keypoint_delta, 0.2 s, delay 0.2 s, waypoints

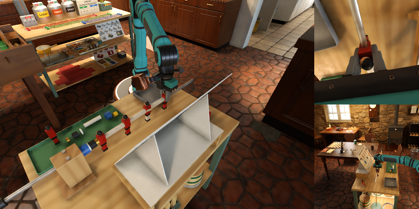R 38 546 665, 0 100 0, 70 0 -71, 21. Base. Camera 672, 0 66 75, 100 0 0

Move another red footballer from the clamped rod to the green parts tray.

R573498571506501493492501507 B500500500
